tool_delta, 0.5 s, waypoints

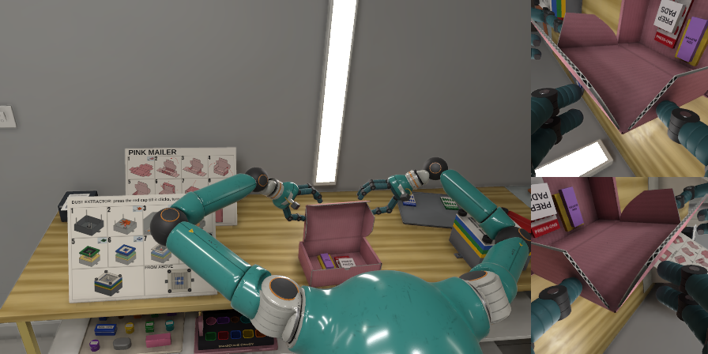R 357 723 1175, -80 59 5, -59 -80 1, 62, tips 0 -40 146, 12 39 147, -12 39 147. L 160 723 1139, 73 60 33, -56 80 -22, 61, tips 0 40 145, 12 -39 147, -12 -38 146. Base. Camera 944, 1 48 88, 100 -3 0

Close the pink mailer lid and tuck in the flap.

R533496517525509468501t500500500i500500500m500500500 L533504516476509532501i500500499m500500500 B500500500
